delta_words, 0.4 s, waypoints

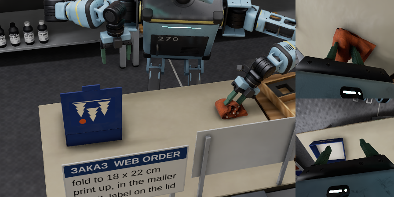R -102 1082 1546, 1 100 -1, 95 0 30, 90. L 376 1256 1478, -55 82 -16, 78 57 23, 40. Base. Camera 1293, 2 64 77, 100 -2 0

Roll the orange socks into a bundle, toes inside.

R right 0 L right 10 up 19 away 3 tipaway 0 open 1 B500500500
